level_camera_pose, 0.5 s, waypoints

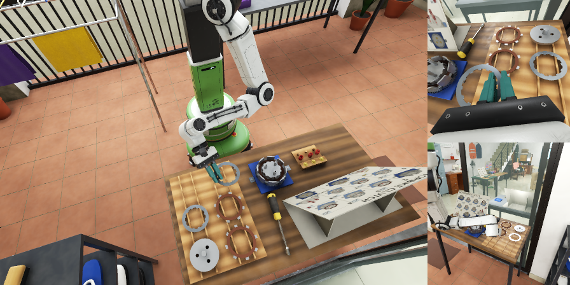R -43 794 362, 44 61 -66, -83 -1 -56, 14. Base. Camera 884, -6 83 56, 100 7 0
R489698341544561434417499444014 B500500500

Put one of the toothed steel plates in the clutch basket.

R533697343567562458447500415010
